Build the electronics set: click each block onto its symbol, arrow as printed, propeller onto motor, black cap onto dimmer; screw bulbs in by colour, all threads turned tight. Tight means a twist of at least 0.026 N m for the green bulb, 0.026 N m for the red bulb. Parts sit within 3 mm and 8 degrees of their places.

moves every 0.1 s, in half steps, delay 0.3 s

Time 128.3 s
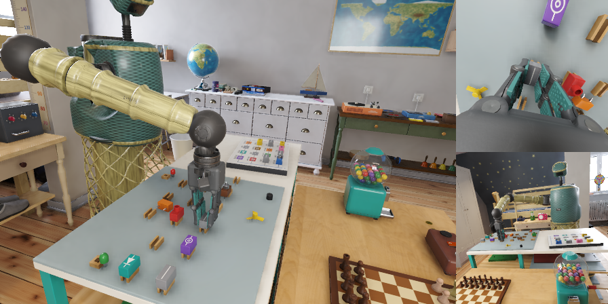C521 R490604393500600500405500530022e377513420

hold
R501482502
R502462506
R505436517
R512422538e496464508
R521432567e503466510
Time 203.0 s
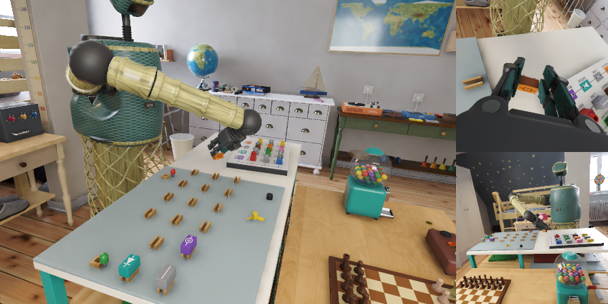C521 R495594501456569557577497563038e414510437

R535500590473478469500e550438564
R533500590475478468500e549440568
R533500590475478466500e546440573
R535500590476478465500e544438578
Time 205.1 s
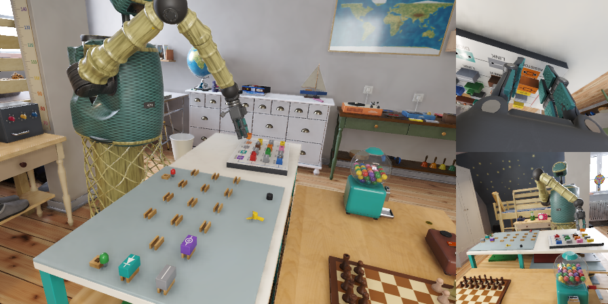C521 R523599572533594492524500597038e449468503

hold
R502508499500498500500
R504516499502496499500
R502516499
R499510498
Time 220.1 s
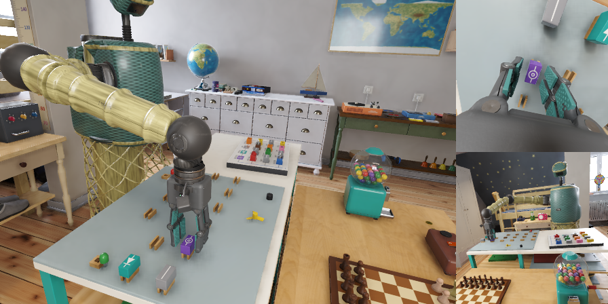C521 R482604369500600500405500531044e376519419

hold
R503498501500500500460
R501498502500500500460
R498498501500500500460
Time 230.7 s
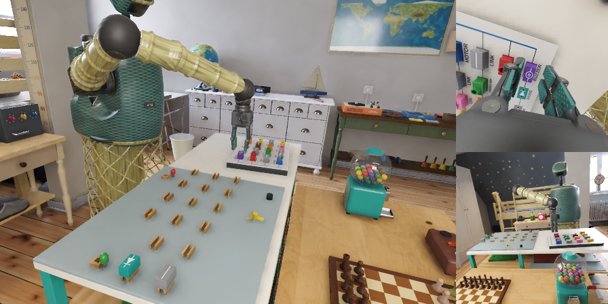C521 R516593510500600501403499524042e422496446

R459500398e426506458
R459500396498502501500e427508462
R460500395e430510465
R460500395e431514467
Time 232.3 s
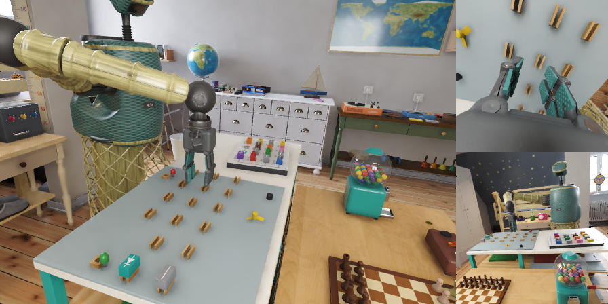C521 R480591418500600501404499528044e362506419

R462498399e475514495
R462498399e475516495
R462500399498502501500
R461498397
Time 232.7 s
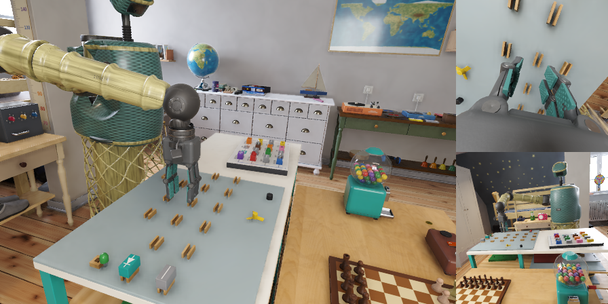C521 R472591398500600501404499529044e357508418

R461500397498502501500
R462500401e497520497
R465504410497502499500
R472506425
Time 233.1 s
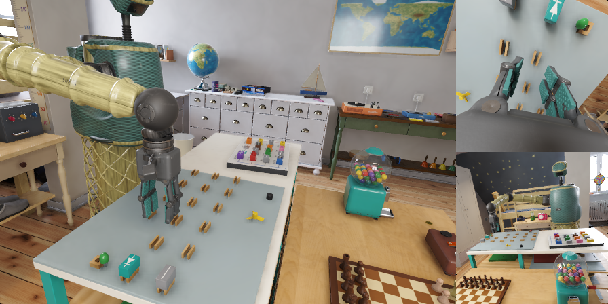C521 R464591375499600501405499530044e354511418

R482506451
R492506473498500501500
R496504489
R499500498
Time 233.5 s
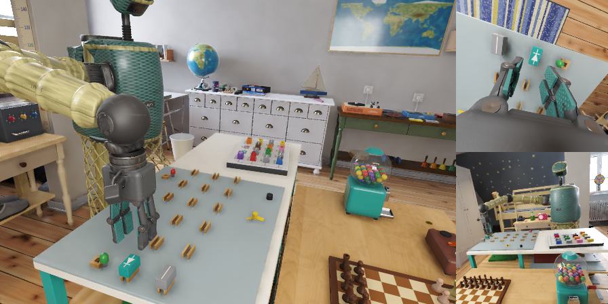C521 R456592355500600501405500531044e354514417

hold
hold
R503498503
hold
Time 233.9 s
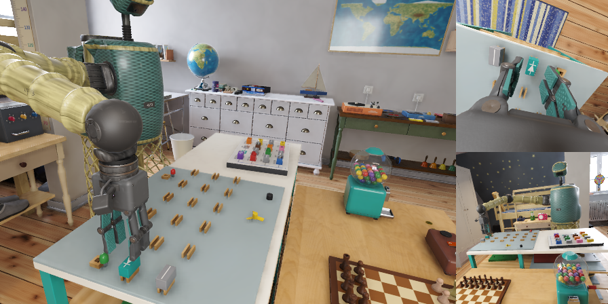C521 R454593351500600500405500531044e355515417

hold
hold
R503516503
R503536503
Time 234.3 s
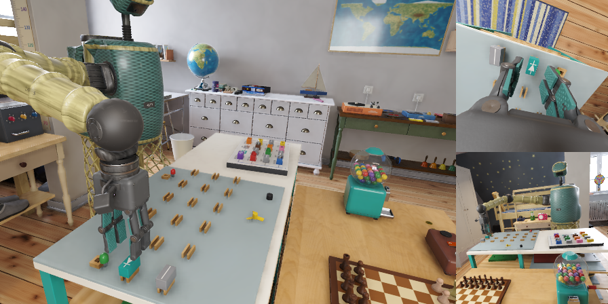C521 R455593352500600500405500531044e355515417

R503546501
R500544500e503524497
R498530501
R498518501
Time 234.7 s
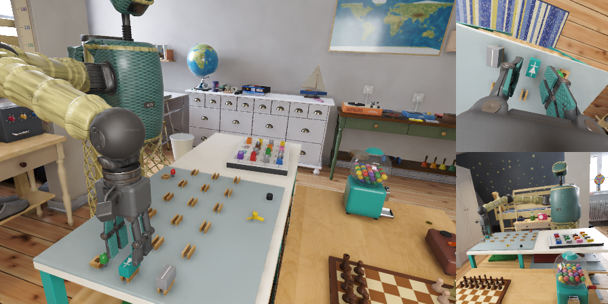C521 R455599352500600500405500531044e356517416

hold
R501500502
R501498502500500500460
R501498502500500500460
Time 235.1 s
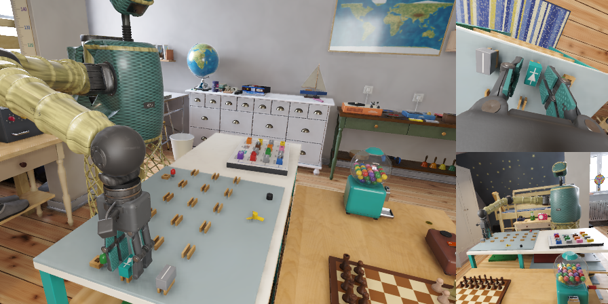C521 R455604352500600500405500531044e357520416

R501498502500500500461
hold
hold
hold
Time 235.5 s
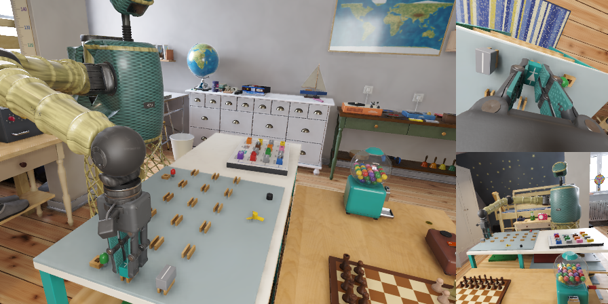C521 R455604352500600500405500531022e357520416

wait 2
R500482500
R501464504
R508446527
R519438555
R529452579e484476503
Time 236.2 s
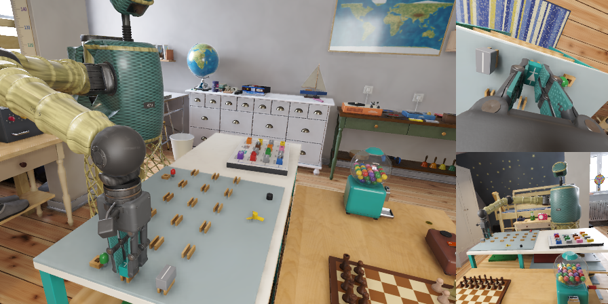C521 R455603352500600500405500531022e356519416

R534476594
R536494602
R539498603502498499500
R538498606e507492502
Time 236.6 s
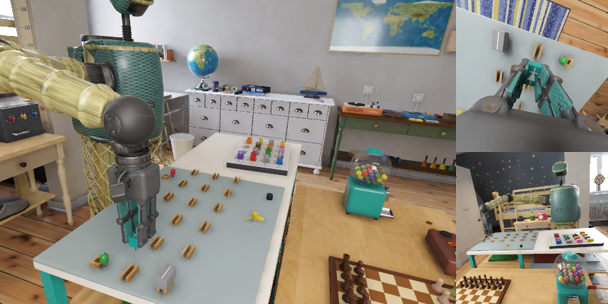C521 R459592362500600499405500531022e354513417

R538498606e511492503
R537500604e520486504
R539500603502498499500e525486505
R540500605e531488505
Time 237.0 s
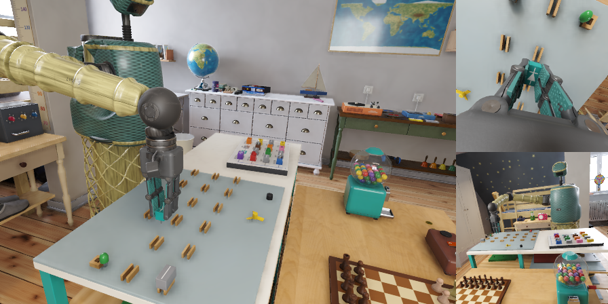C521 R467591384500600500405500530022e353510418

R540500605500498500500e533488506
R540500605e538488507
R537500604e540488508
R536498602e543488510
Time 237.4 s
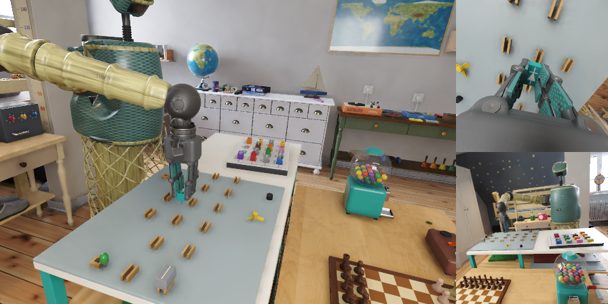C521 R475591406500600500404500529022e358506419

R539498603502498499500e548488512
R539500603e553486515
R539500603e555486516
R536498602e558486517
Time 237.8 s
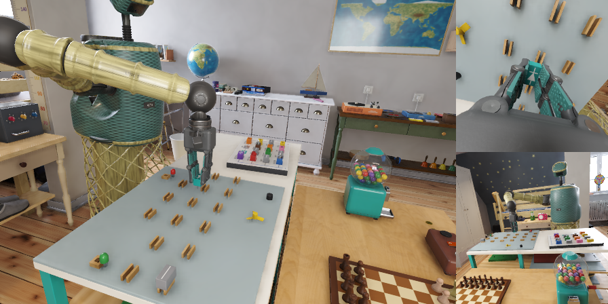C521 R483591428500600499404500529022e367504421

R536498602500498500500e559488519
R537500604e562488522
R537500604e567488527
R536500602503498501500e568490529
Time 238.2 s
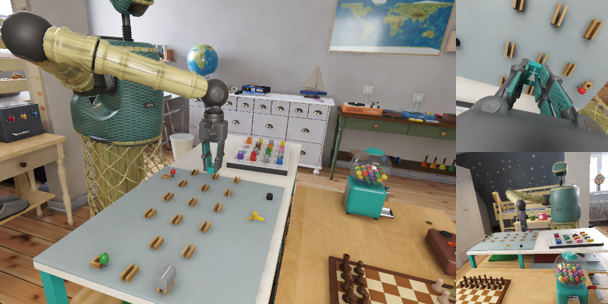C521 R492591451500600500404500528022e379500424

R536500602e568494531
R538500601e570492535
R539500603e571490538
R537500604499498498500e572492542
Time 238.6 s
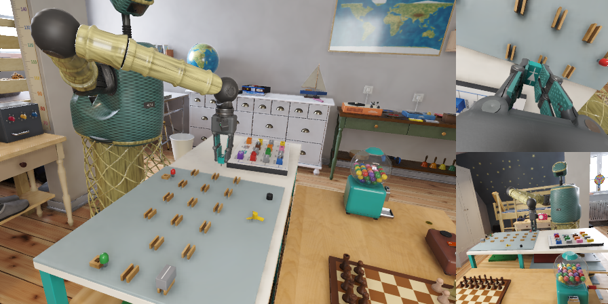C521 R500591473499600500404500527022e393497430

R536500602e571496545
R536498602e570494549
R536498602502498499500e571496553
R537500604e570498555
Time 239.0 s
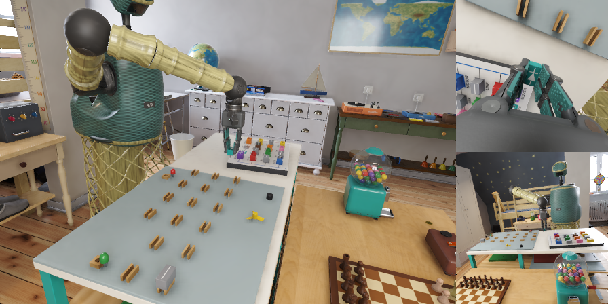C521 R508591495500600499403500526022e409495438

R536504602e569500558
R533506590e561502554
R527508573e549506543
R517512547e534508529
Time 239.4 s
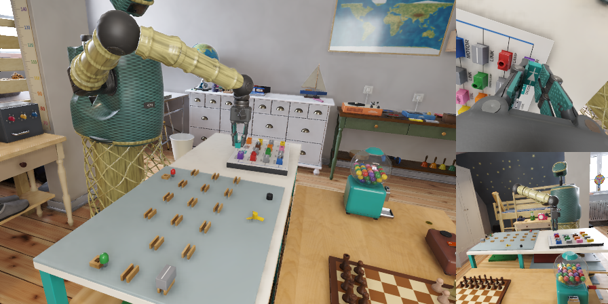C521 R517591520500600500403500525022e429494453

R510512526e520508517
R504508511500498500500
hold
hold
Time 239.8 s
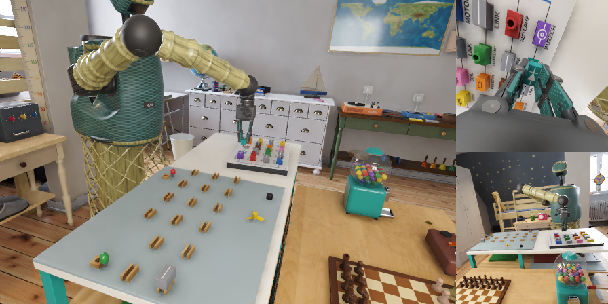C521 R522594534500600500403500525022e437496460

hold
hold
R499500498
R497500497
R497500497
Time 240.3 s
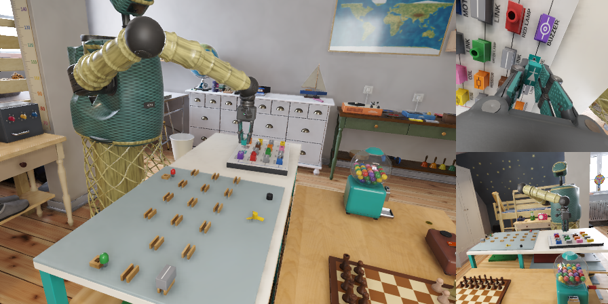C521 R523594535500600500403500524022e437496461

hold
R500500500
hold
hold
